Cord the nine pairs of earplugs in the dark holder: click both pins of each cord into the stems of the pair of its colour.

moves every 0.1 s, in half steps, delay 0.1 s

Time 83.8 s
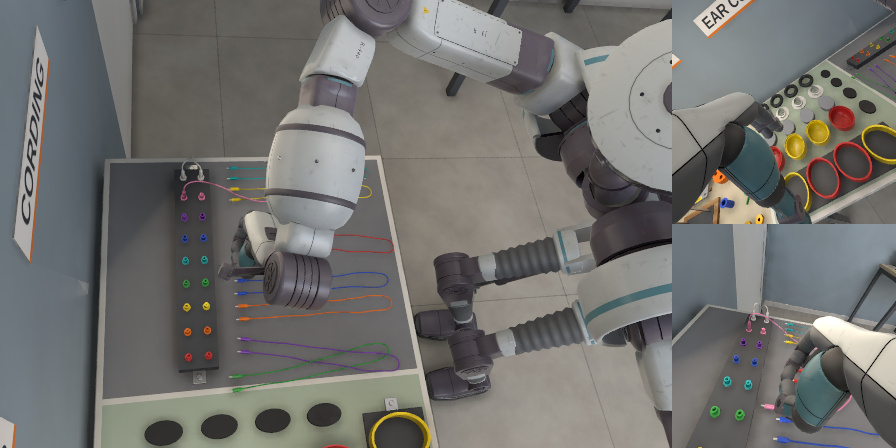C562 R500749360471596500499499600000t524550632i528566634m509555580e543659433 L592705237500600500599500511119t521514652i530370654m506370654e696728210

R478392519506438456500t501504498i501495498e526442558
R477392520511432455500t501505498i501495497e525450548
R475392519517430456500i501495498m500501499e524450528
R475394519523430458500t500500501i500499500m500501498e524450511
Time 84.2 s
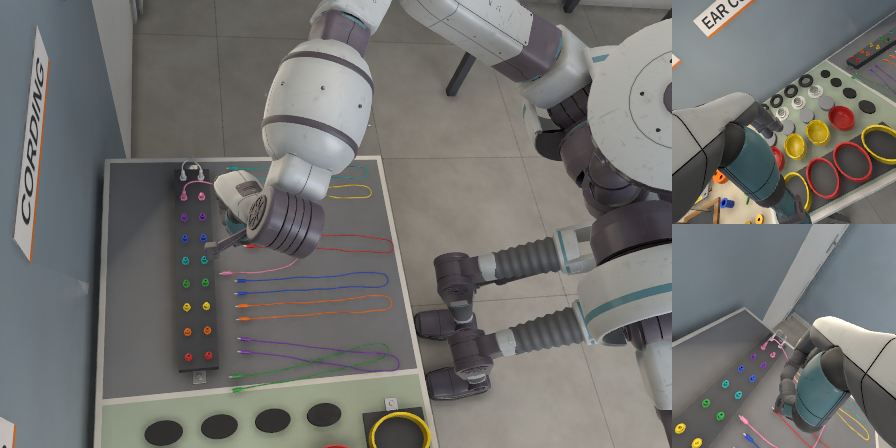C562 R497726365503600502454500589000t524550632i528565635m509556579e549647442 L592705237500600500599500511119t521514652i530370654m506370654e696728210

R475396519530430462500t500499500i500501500m500500501
R474396524535430466500i500500499m500499504
R474394528540430469500i500499500m500498506
R475394534542430473500t500502499i500498499m500499505
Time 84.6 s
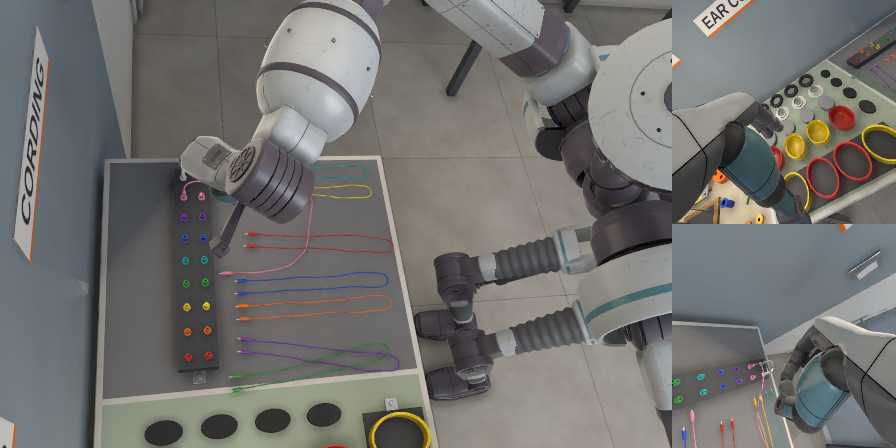C562 R492704371521592532417500555000t524548632i528566635m509555581e553637441 L592705237500600500599500511119t521514652i530370654m506370654e696727210

R475396541544432481500t501505499i501495498
R473398547545432487500t501506498i501494497m500501498e541440518
R472400553544434491500t500501501i500499500m500500496e545442530
R468404558545436497500m500500498e539462553
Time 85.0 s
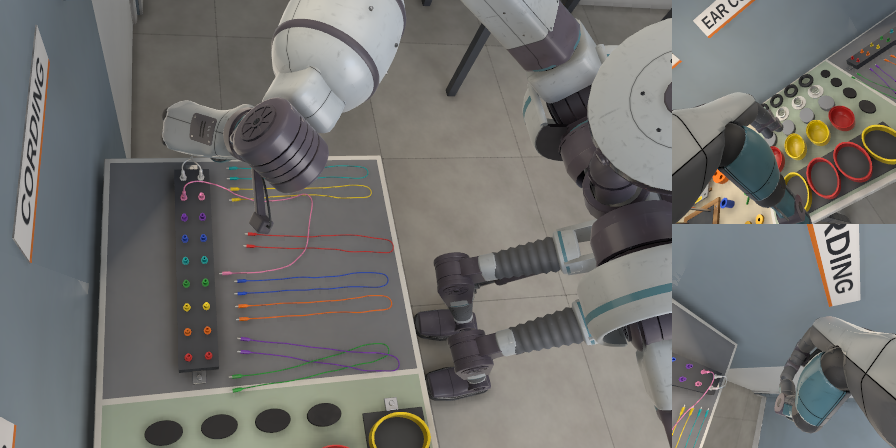C562 R486681382506574567400500509000t524550632i528565635m509555582e562626444 L592705237500600500599500511119t521514652i530370654m506370654e696727210

R458414559544436503500t500500499m500500501e515506582
R444424561543438507500t500501499m500500503e499536595
R424450560538444508500m500500503e495546590
R408482551531452511500e497542573
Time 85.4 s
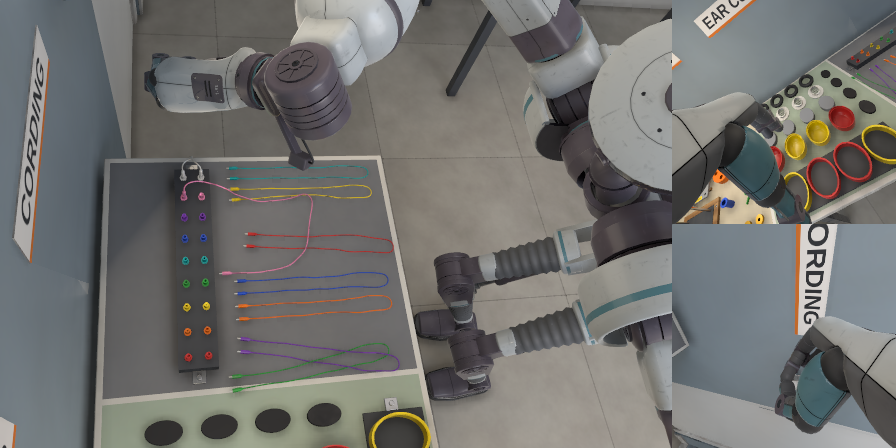C562 R473664395471551581406500466000t524549632i528566635m509555583e563630462 L593705237499600500599500511119t521514652i530370654m506370654e696728210

R413534536524464511500m500500502
R431584524516476508500
R457620514508486506500
R474632509503492502500
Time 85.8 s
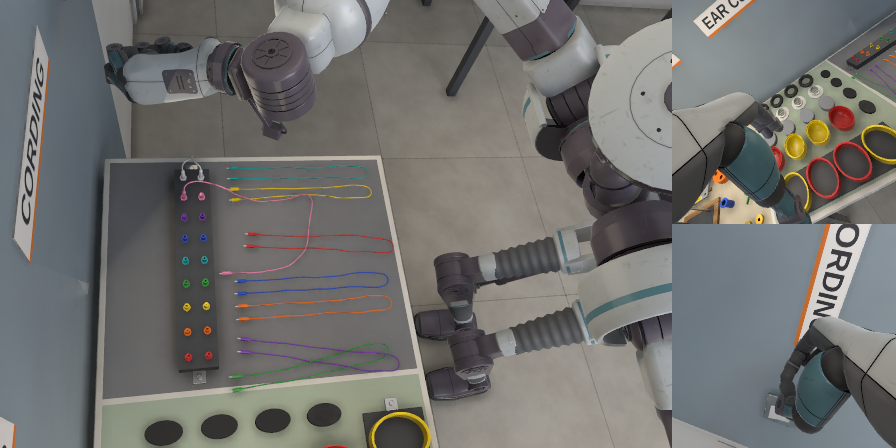C562 R458677400453538580414500450000t524549632i528566635m509555585e560639469 L593705237500600500599500511119t521514652i530370654m506370654e696728210

R489634505502496501500
R498630503i500498499
R507632500
R513630499
